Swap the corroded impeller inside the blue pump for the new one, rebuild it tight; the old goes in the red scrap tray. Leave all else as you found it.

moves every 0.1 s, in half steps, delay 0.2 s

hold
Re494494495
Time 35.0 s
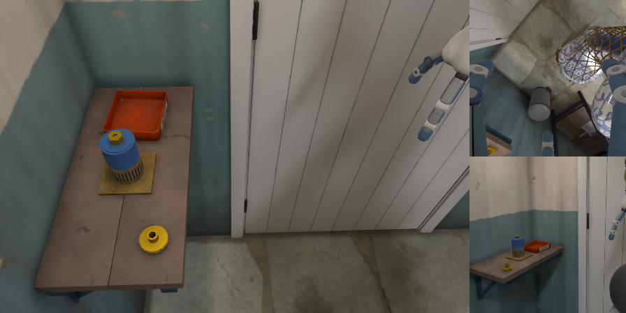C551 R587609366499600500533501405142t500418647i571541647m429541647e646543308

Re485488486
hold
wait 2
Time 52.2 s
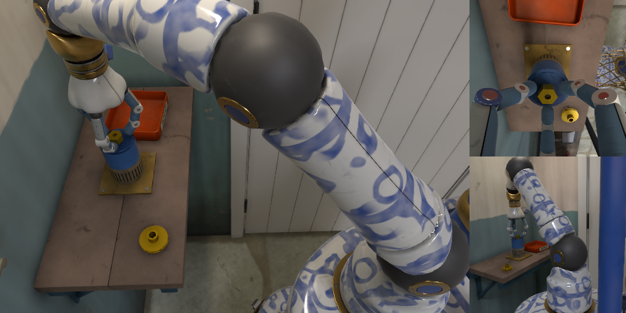C551 R442626364500600500588500453035t500475647i522513646m478513646e504550313

Rt500512500i490494500m510495500
Rt500505500i491494500m510495500
Rt500500499i499499500m504498500
R500502500500492500500t500506497i494497497m505497497
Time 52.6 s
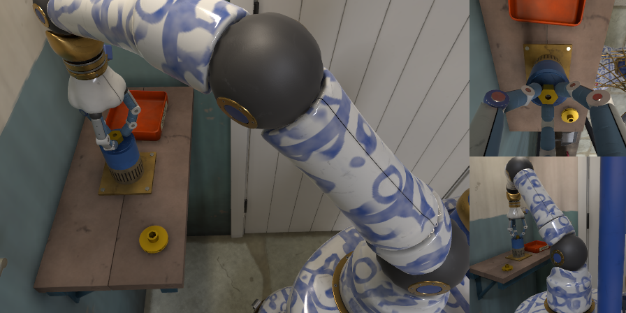C551 R442626364500600500589500453020t500483647i516510647m484509647e504550313

R500502500499452499500t500515493i485492491m513492491
R500500500497412500500t500519491i479488487m520489487
R500500500499392501500t500520490i478486485m522488486
R503500500499390501500i477485485m523487485
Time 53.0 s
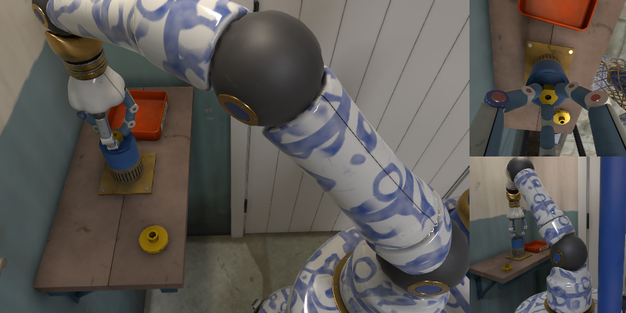C551 R442626364500600499597499477018t500484646i515509646m485508646e504550314

R501500501500390500500
R501500501500390500500e515494522
R500500500499388501500
R500500500497390500500
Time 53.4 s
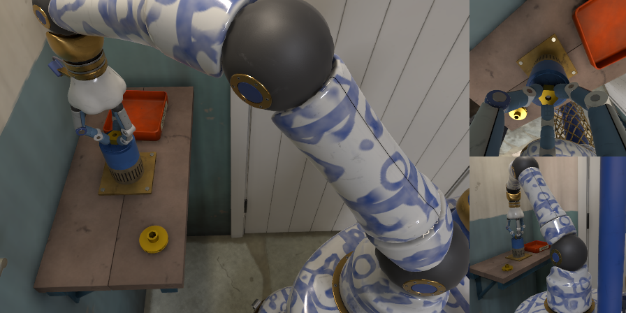C551 R442626364500600500583500556017t500484646i514509646m485508646e507549318

R500500500499388501500
R500500500499390501500
R500500500500390500500
R499500501500388500500i478484485m523488485
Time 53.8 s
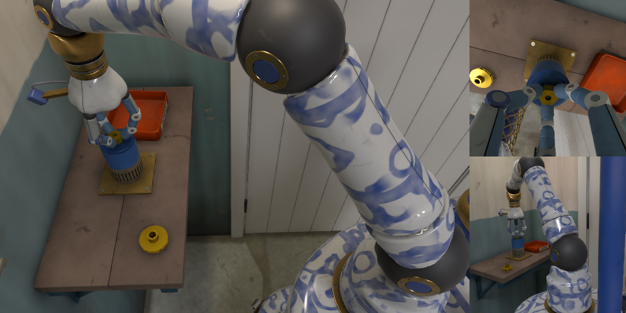C551 R442626364500600500504500600017t500484646i514509646m485508646e511547323

R499500501497390500500
R499500501497388500500
R500500500500390500500
R500500500500388500500
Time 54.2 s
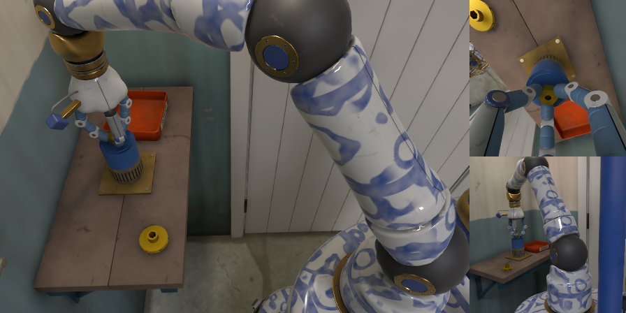C551 R442626364500600499436501577017t500484647i515509646m486508646e512547326

R499500499499390501500
R499500499497390500500
R499500499500388500500
R499500499500388500500e511502524
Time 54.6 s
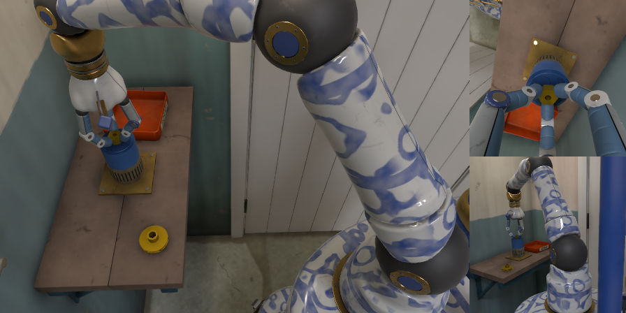C551 R442626364500600499400500494017t500484646i515509646m486508646e514547330

R499500499499390501500
R500502500497390500500
R499502499499388499500
R499500499500388500500
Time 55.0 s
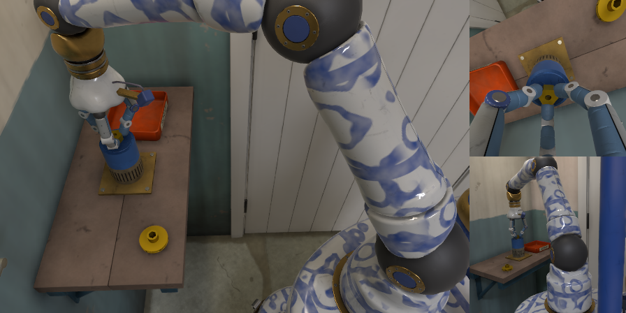C551 R442626364500600499438499422017t500484646i515509646m486508646e516548334

R500500500499388501500
R500502500499388501500
R500502500500390500500
R500502500500390500500
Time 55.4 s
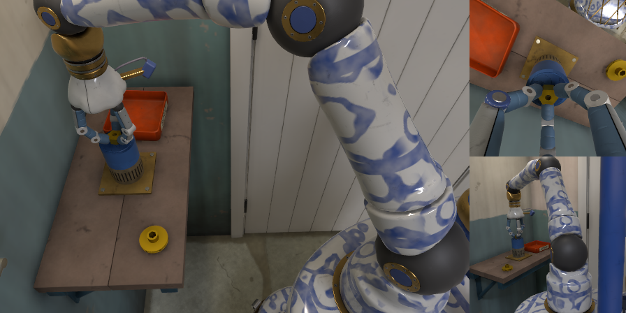C551 R442626364500600499517500401017t500484646i515509646m486508646e518549338

R500502500499390499500
R500502500499398499500
R500502500500436500500
R500502500499478501500
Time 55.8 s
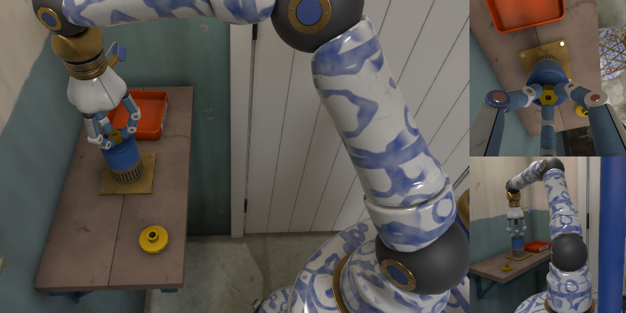C551 R442626364500600500578500437017t500484646i515509646m486508646e519550341

hold
hold
Rt500515493i483488489m517490490
Rt500505498i494496497m506497497
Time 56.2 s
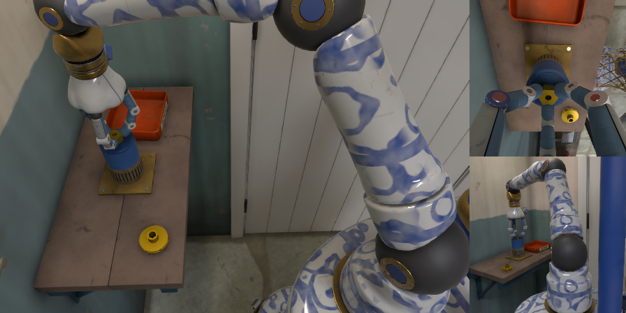C551 R442626364499600499588500453018t500484647i515509646m486508646e520550343

R500500500t500499500i501500500m499500500
R500500500501510499500t500499500i501500500m499500500
R500500500501550499500t500498500i501500500m499501500
R500500500500590500500t500498500i501501500m499501500
R500498500500608500500t500494500i504503500m495503500
R500498500500610500500t500493499i505504499m493503499e494496486
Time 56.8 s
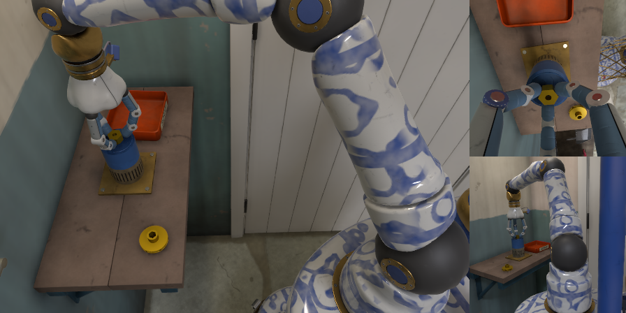C551 R442626364500600500567500426023t500481647i518510647m484510646e519550341

R500500500501612499500t500494499i505503499m494502500
R500500500501612499500t500498500i502501500m498501500
R499498499501610501500
R500498500501610501500
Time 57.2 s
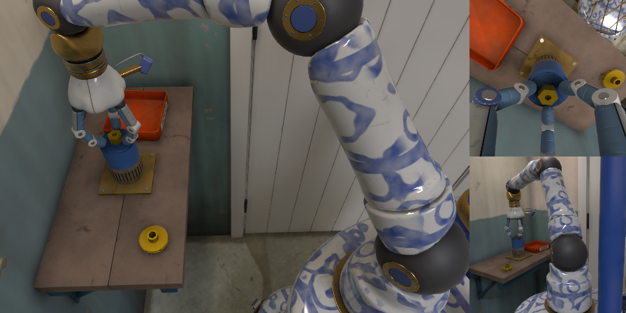C551 R442626364500600499489499401036t500474646i523513646m478513646e517549337

R501500501501610499500
R500500500501610499500
R500500500500612500500
R501500499500612500500
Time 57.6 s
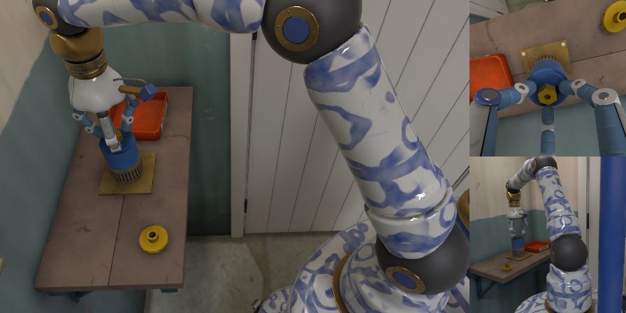C551 R442626364500600500419500441035t500474647i522513647m478513646e515548332

R500500500500610500500
R500498500501610499500
R500498500501612499500
R500500500500610500500
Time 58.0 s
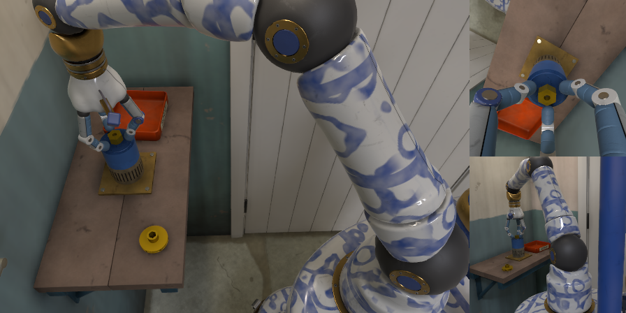C551 R442626364500600499401500510035t500474647i522513647m478513646e514547329

R500500500501610501500e495498490
R500500500503610500500
R500500500501612499500
R500500500500612500500
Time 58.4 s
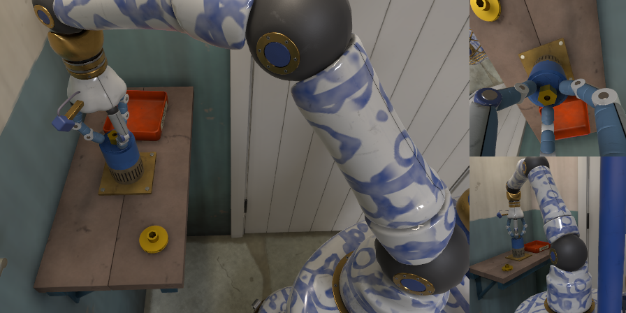C551 R442625364500600500449500586035t500474647i522513647m478513646e512547325

R501500501500610500500
R501498499501610499500
R500500500501610499500
R500500500503612500500
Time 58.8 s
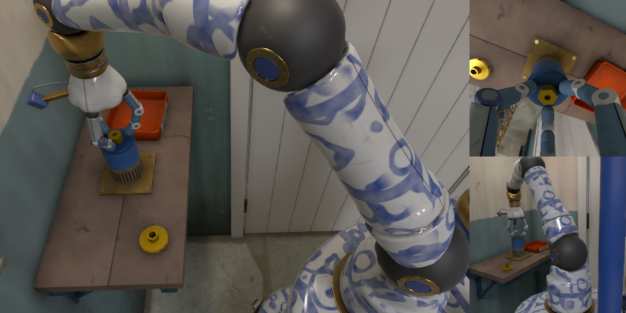C551 R442625364500600499520501598035t500474647i522513647m478513646e510548323

R500500500503610500500
R500500500500610500500
R500500500500612500500
R500498500501610499500
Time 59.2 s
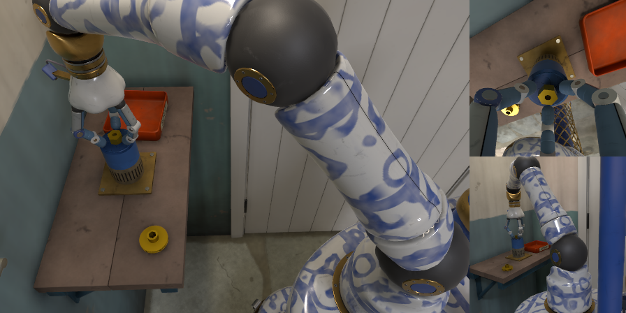C551 R442626364500600500586500551035t500474647i522513647m478513646e508548319

R501498499501610499500
R500500500501604499500
R500500500501564499500
R499500499500524500500e501498501
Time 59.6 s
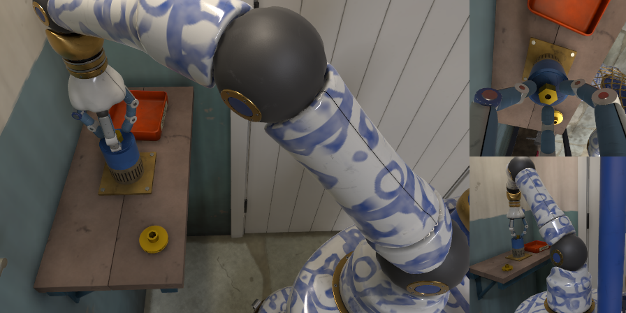C551 R442625364500600499596500471035t500474647i522513647m478513646e505549315

R500500500
hold
Rt500503500i498499500m501499501
Rt500509500i493496500m506496501
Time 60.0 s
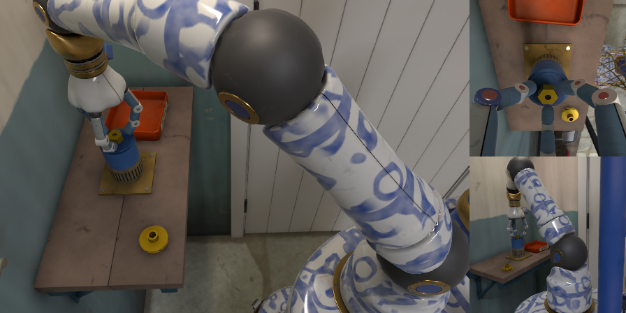C551 R442626364500600499588500453035t500475647i522513647m478513646e505550314

R501500501500498500500t500512500i490494500m510494500
Rt500506500i494497500m506496500
Rt500505497i494496496m507496496
Rt500511493i486492491m514492491
R500500500500492500500t500518489i478487485m522487485
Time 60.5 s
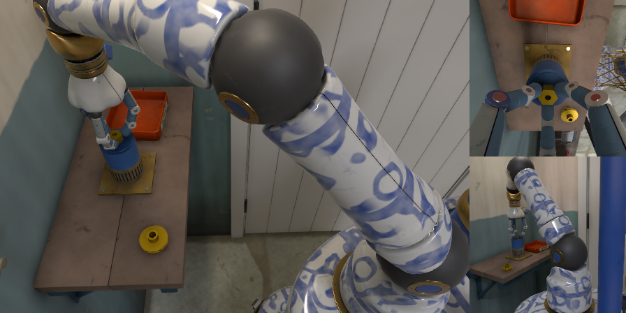C551 R442625364500600499589500454020t500482648i516509647m484509647e505550314

R500498500500454500500t500518490
R500496500500412500500
R500496500499394501500
R500496500499390501500i480487487
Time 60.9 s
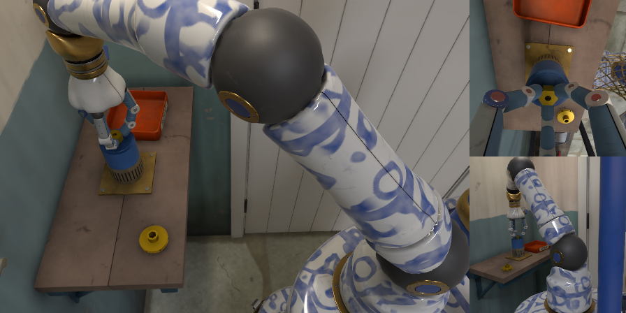C551 R442626364500600499595499467017t500484645i514509645m485508646e505549315

R501496501499390501500
R501498501499390501500
R500498500499388501500
R500496500499390501500
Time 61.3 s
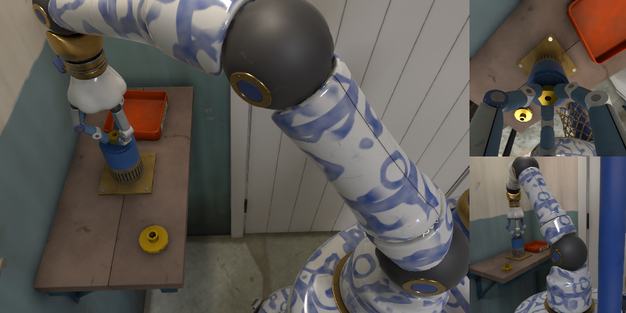C551 R442626364500600499583500556017t500484646i514509645m485508646e508548319

R501498501499388501500
R501498501500388500500
R500498500500388500500
R500498500499390501500
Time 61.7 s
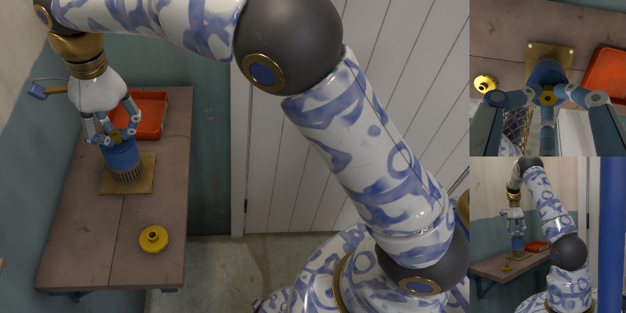C551 R442626364500600500514500599017t500484646i514508645m485508646e510547323

R501498501497388500500
R500498500499390499500
R500498500500388500500
R500498500499390501500e513502524
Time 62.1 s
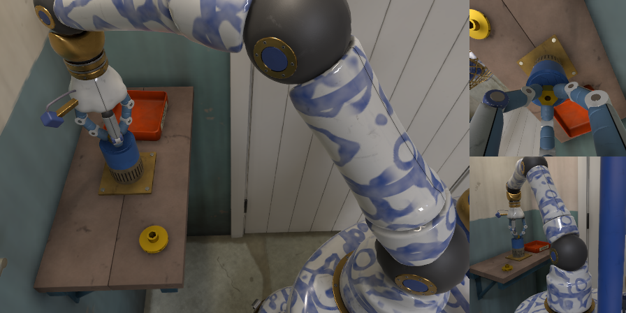C551 R442626364500600500436500577017t500484646i514508645m485508646e512547326

R500498500497388500500
R499498501499390499500
R499498501500388500500
R500498500499390501500
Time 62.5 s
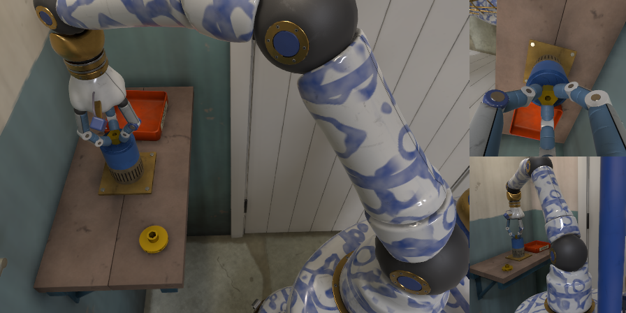C551 R442626364500600499400500504017t500484646i514508645m485508646e514548330

R500498500497390500500
R500498500499390499500
R500498500500388500500t500517491i481487487m521489487
R500498500499390501500
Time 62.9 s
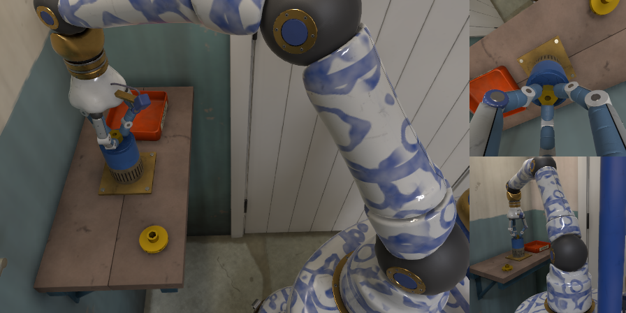C551 R442626364500600499430500429017t500484646i515508645m485508646e516548334

R500498500499388501500
R500498500500388500500
R500498500500388500500
R500500500500390500500e509508525
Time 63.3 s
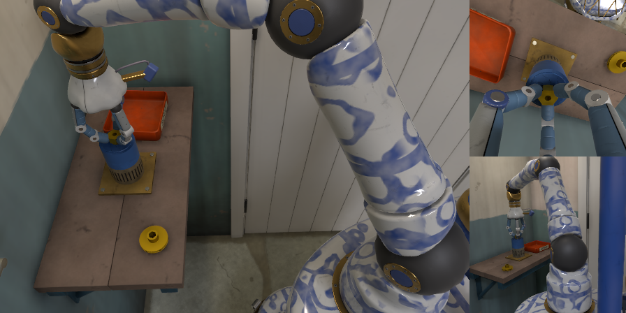C551 R442626364500600499495499400017t500484646i515508645m486508646e517549337

R500500500499388501500
R500498500497396500500
R500500500500436500500
R500500500500476500500m520488487
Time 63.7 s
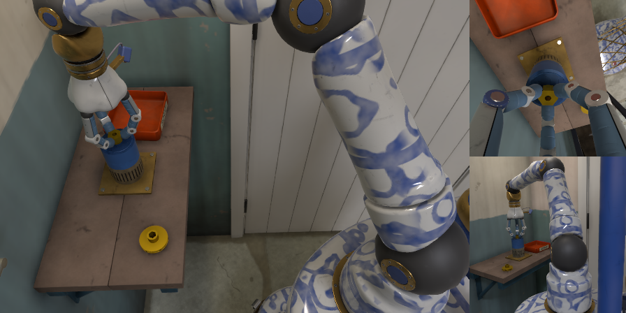C551 R442626364500600500572500430017t500484646i515508645m486508646e519550342

hold
hold
Rt500513494i485490491m515490491
R500498500500502500500t500504498i495496497m505497497
